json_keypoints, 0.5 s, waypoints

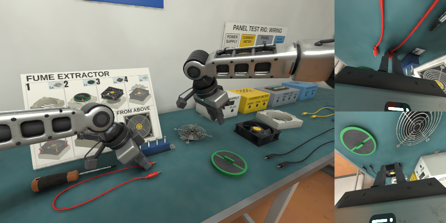R 462 -365 119, 3 -50 -87, 100 6 0, 24. L 460 -106 19, 3 -50 -87, 100 6 0, 11. Base. Head -23 24. Camera 125 -36 341, 84 -36 -41, -39 -92 0
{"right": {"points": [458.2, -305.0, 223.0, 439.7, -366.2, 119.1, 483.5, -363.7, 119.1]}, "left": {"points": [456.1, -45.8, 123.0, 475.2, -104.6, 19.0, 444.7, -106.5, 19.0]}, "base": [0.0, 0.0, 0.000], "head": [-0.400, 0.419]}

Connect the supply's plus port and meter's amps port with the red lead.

{"right": {"points": [454.3, -260.5, 223.0, 436.9, -321.9, 119.1, 480.6, -318.7, 119.1]}, "left": {"points": [438.0, -12.2, 193.0, 463.1, -67.6, 89.0, 443.3, -72.7, 89.0]}}
